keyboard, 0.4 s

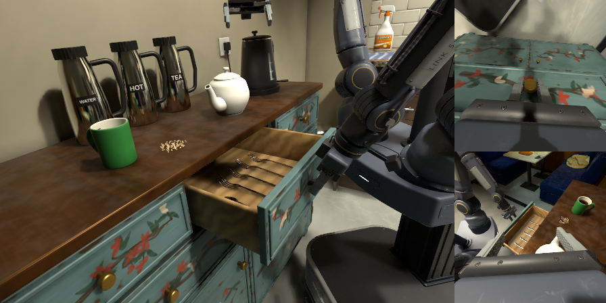R 64 -15 839, -2 58 -82, -100 -5 -1, 110. L 183 356 523, -36 90 26, -59 -1 -81, 28. Camera 412, -4 42 90, 100 9 0

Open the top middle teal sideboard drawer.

L> z19
